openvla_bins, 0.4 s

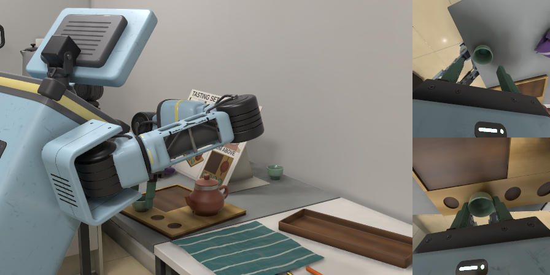R -175 171 1556, -11 99 12, 71 16 -69, 53. L -360 59 1797, 2 100 6, 100 -2 2, 74. Base. Camera 579, 0 -97 -24

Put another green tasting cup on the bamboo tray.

128 126 128 128 128 128 160 128 131 128 128 128 128 172 128 128 128
